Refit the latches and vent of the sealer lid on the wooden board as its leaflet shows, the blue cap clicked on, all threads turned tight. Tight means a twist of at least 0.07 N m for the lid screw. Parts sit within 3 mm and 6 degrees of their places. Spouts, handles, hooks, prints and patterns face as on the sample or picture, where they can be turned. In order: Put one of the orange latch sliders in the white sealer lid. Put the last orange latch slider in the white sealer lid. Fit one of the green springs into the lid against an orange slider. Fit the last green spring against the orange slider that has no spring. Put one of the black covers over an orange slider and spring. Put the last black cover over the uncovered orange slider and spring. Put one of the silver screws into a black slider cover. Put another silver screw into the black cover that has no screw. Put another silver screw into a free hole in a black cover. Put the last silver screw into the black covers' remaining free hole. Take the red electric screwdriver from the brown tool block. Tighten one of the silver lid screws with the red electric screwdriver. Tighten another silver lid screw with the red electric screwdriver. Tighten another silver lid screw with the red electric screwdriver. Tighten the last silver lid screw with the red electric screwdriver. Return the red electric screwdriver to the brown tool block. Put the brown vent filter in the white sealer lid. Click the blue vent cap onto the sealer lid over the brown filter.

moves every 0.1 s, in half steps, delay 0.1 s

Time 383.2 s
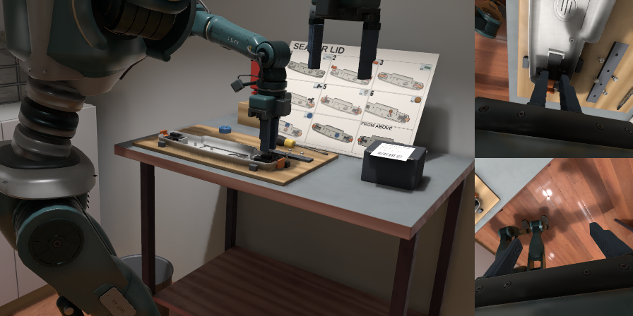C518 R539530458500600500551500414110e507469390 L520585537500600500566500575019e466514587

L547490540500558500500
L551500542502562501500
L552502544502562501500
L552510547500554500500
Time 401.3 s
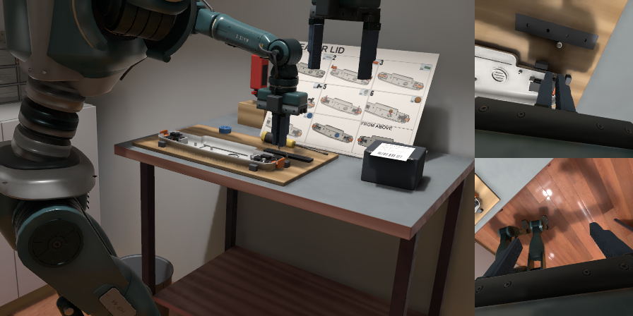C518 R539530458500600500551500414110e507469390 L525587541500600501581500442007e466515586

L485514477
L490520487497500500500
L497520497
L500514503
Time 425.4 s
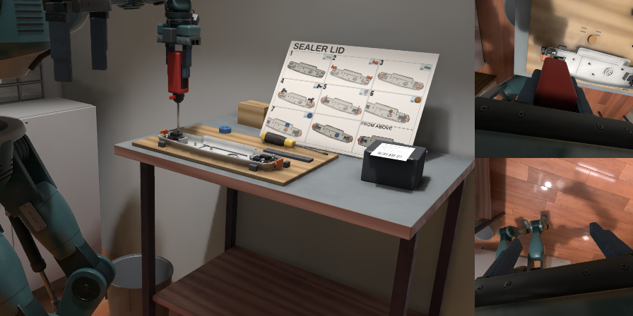C518 R445530426500600500488500401110e378469393 L461553585500600500580500441042e418502646

L500476500
L500484500
hold
hold
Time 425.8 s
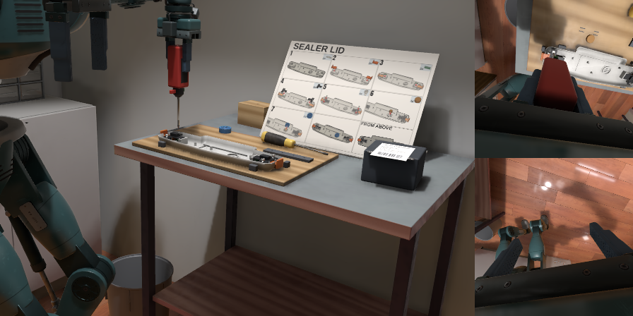C518 R445530426500600500488500401110e378469393 L461550585500600500580500441042e419502646

L486496483
L473494467
L468498460
L471504463
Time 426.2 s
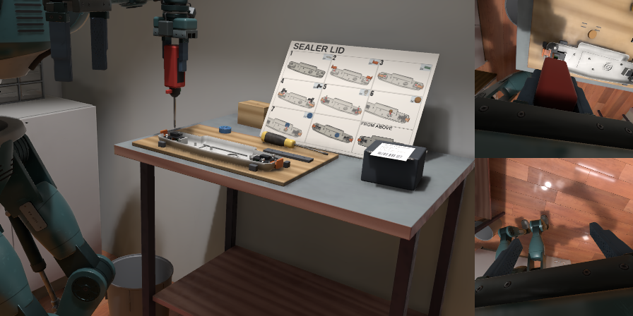C518 R445530426500600500488500401110e378469393 L457549580500600501580500441042e421501645

L482504477
L494500492
hold
hold
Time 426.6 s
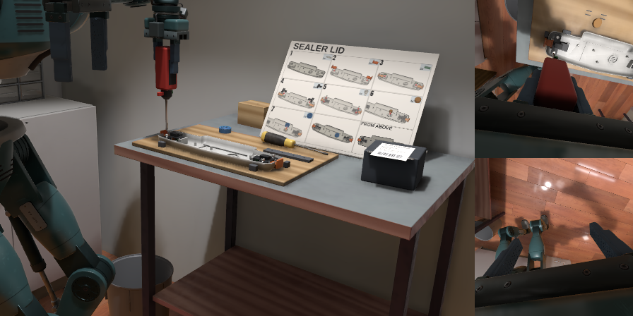C518 R445530426500600500488500401110e378469393 L454550576500600501580500441042e423501644

L500502500
L500508500
L500510500
L500510500
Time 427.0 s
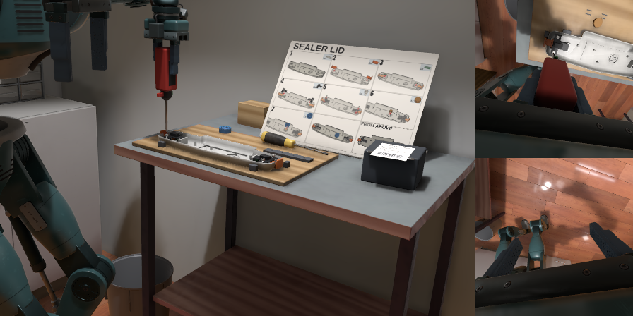C518 R445530426500600500488500401110e378469393 L454551576500600500580500441042e423501644

L500510500
L500510500
L500510500
L500514500
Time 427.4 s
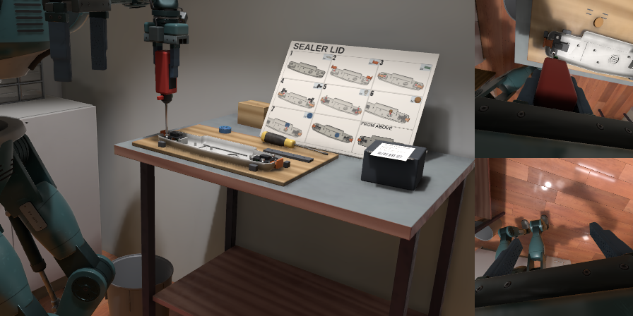C518 R445530426500600500488500401110e378469393 L454553576500600500580500441042e423501644

hold
hold
L500516503
hold
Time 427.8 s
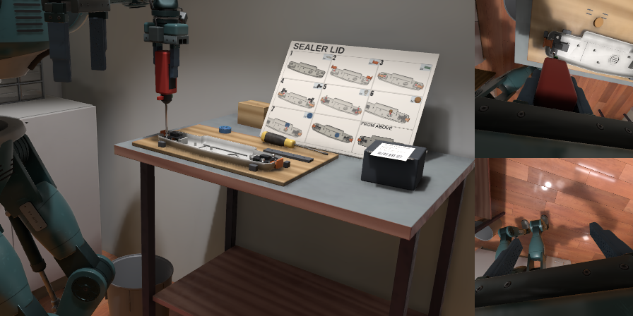C518 R445530426500600500488500401110e378469393 L454553576500600501580500441042e423501644

L500516500500502500500
hold
hold
hold
